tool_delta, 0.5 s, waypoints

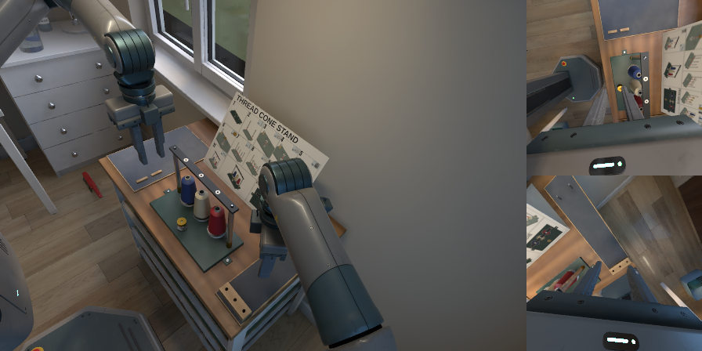R 78 590 308, 0 100 0, -3 0 -100, 61. L -215 512 527, 0 100 0, 73 0 68, 35. Base. Camera 798, 9 72 69, 99 -13 0

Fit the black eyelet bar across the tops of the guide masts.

done
